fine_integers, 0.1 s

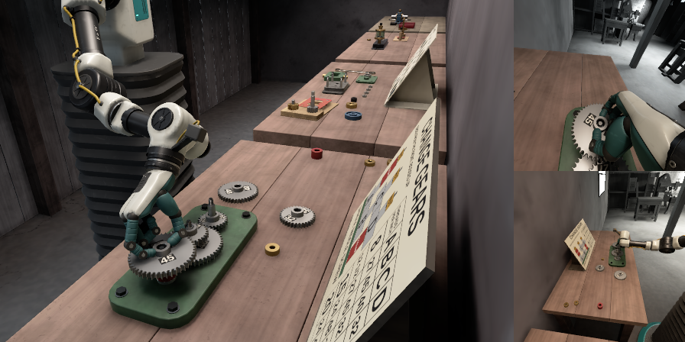R 423 -717 939, 36 -25 -90, -57 -82 0, 12, tips 17 28 108, 17 66 109, 7 45 63, -10 43 55, -22 42 51. Base. Camera 709 -1219 1354, -21 87 -44, 97 22 -3
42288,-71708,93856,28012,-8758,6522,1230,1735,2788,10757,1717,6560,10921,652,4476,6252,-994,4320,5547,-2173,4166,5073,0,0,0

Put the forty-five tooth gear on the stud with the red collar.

42222,-71692,93477,27681,-9476,6428,0,1934,5061,9377,2188,4403,9551,654,4479,6243,-1008,4351,5527,-2131,4165,5071,4,-5,-1
